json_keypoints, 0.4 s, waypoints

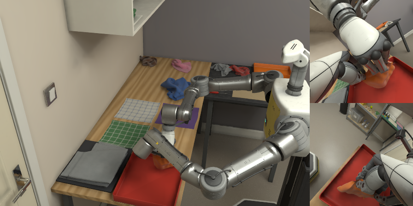R 600 118 134, -2 -28 -96, 5 96 -28, 0, tips 16 36 133, 24 51 134, 4 51 135, -12 51 132. L 681 114 134, -2 -31 -95, 5 95 -31, 0, tips 18 -49 134, 24 -65 135, 7 -64 135, -11 -60 132. Base. Camera 499 1327 1195, 13 -84 -53, -99 -15 0
{"right": {"points": [602.0, 152.2, 249.0, 599.5, 108.9, 136.7, 600.6, 128.1, 131.1], "thumb": [16.2, 36.1, 133.3], "index": [23.8, 50.6, 134.5], "middle": [4.1, 50.9, 135.3], "ring": [-11.5, 51.0, 131.6]}, "left": {"points": [683.3, 150.8, 248.3, 681.2, 123.3, 131.0, 680.1, 104.4, 137.2], "thumb": [18.4, -49.2, 133.7], "index": [24.3, -65.4, 135.0], "middle": [6.8, -63.9, 135.2], "ring": [-11.4, -60.1, 131.6]}, "base": [0.0, 0.0, 0.000]}

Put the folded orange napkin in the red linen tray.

{"right": {"points": [604.2, 244.0, 173.1, 601.1, 191.9, 64.6, 602.2, 210.5, 57.5], "thumb": [18.8, 61.3, 123.3], "index": [20.4, 35.7, 127.6], "middle": [5.5, 42.1, 131.2], "ring": [-11.5, 50.9, 131.6]}, "left": {"points": [685.2, 242.8, 171.8, 683.1, 205.9, 57.1, 682.1, 187.5, 64.8], "thumb": [21.3, -74.8, 121.7], "index": [22.6, -51.2, 129.7], "middle": [5.7, -55.1, 131.8], "ring": [-11.4, -60.7, 131.7]}, "base": [0.0, 0.2, 0.000]}
